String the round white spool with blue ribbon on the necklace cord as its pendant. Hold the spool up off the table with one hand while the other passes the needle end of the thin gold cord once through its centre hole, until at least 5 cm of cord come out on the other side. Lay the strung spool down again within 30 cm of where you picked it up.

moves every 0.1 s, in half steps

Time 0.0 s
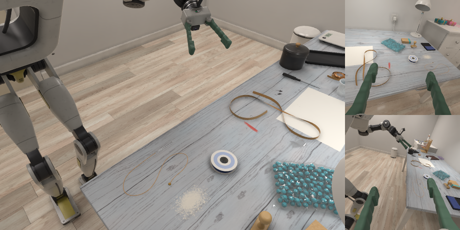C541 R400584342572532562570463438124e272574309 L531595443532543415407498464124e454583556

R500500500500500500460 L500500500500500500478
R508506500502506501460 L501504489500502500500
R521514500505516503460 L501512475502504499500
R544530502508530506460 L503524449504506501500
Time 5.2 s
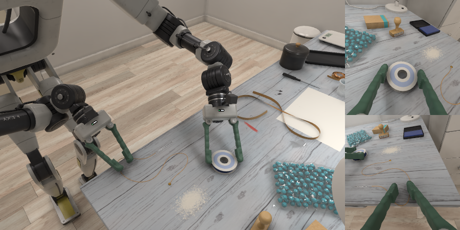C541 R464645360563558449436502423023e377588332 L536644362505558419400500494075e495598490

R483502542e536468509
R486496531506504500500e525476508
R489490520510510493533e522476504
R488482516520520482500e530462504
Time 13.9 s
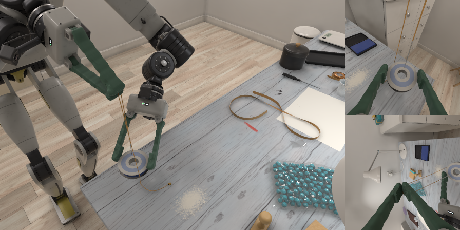C541 R473565339570547447462588528000e373588328 L473622344477558422404499528075e491602474

hold
hold
hold
hold
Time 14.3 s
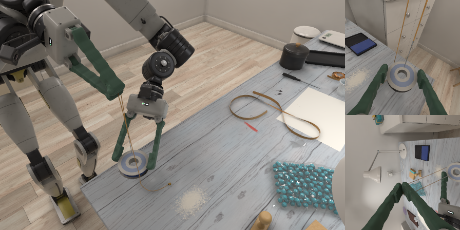C541 R473565339570547447462588528000e373588328 L473622344477558422404499528075e491602474

hold
hold
hold
hold
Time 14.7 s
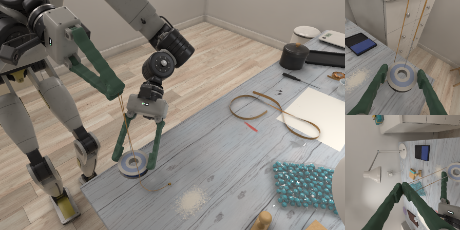C541 R473565339570547447462588528000e373588328 L473622344477558422404499528075e491602474

hold
hold
hold
hold
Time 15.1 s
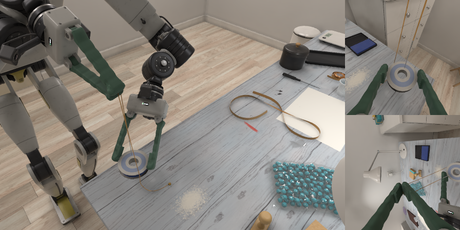C541 R473565339570547447462588528000e373588328 L473622344477558422404499528075e491602474

hold
hold
hold
hold
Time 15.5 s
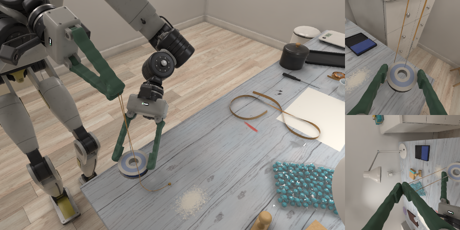C541 R473565339570547447462588528000e373588328 L473622344477558422404499528075e491602474

hold
hold
hold
hold
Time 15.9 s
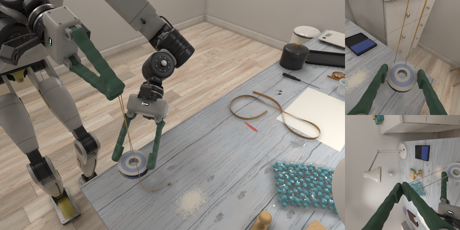C541 R473565339570547447462588528000e373588328 L473622344477558422404499528075e491602474

hold
hold
hold
hold
